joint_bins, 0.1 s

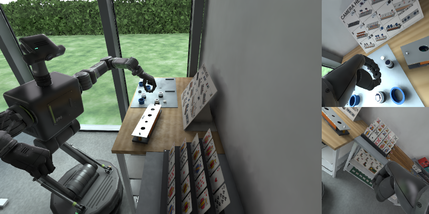R joints 120 94 -78 137 -83 80 -152, 342 -307 167, 0 0 -100, 94 33 0, 0, tips 21 44 80, 17 48 125, 6 43 74, -10 40 66, -22 39 59. L joints 100 100 -79 125 69 -75 51, 398 464 101, 1 -1 -100, -91 -40 -1, 19, tips 15 -29 124, 25 -63 126, 6 -63 125, -10 -43 56, -22 -42 51. Torso joints 184. Base. Camera 837 -506 654, -29 78 -55, 94 33 -3

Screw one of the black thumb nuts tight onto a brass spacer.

128 128 128 128 128 128 128 0 128 128 128 128 128 128 128 128 128 128 128 128 128 128 128 126 114 130 126 126 123 134 11 128 128 128 128 128 128 128 128 128 128 128 128 128 128 128 128 128 128 128
